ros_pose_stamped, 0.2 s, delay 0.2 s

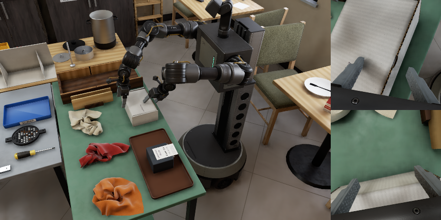R 669 -37 99, 21 1 -98, 6 -100 0, 101. L 493 -2 75, 47 -35 -81, -88 -23 -41, 79. Base. Camera 834 1302 1202, -24 -71 -67, -95 32 0
right_pose: {position: {x: 0.6692, y: -0.0369, z: 0.0989}, orientation: {x: -0.994, y: -0.030, z: -0.104, w: 0.004}}
right_gripper: {position: 0.1010}
left_pose: {position: {x: 0.4926, y: -0.0021, z: 0.0751}, orientation: {x: -0.723, y: 0.618, z: -0.309, w: 0.020}}
left_gripper: {position: 0.0787}
base: {forward: 0.0000, left: 0.0000, turn_left: 0.000}

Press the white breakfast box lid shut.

right_pose: {position: {x: 0.6682, y: -0.0438, z: 0.1136}, orientation: {x: -0.994, y: -0.030, z: -0.104, w: 0.004}}
left_pose: {position: {x: 0.4915, y: -0.0015, z: 0.0888}, orientation: {x: -0.725, y: 0.617, z: -0.306, w: 0.016}}
left_gripper: {position: 0.0781}
